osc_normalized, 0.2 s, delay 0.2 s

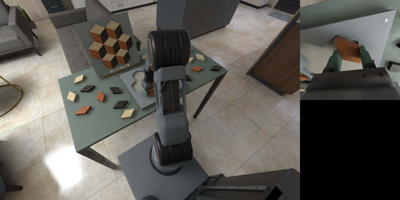R 435 -150 900, 1 0 -100, 2 100 0, 51. Base. Camera 1 128 1530, 48 -31 -82, -54 -84 0

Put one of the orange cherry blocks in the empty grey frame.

[-0.004, -0.006, -0.039, 0.000, 0.000, 0.000, -0.02, 0.000, 0.000, 0.000]
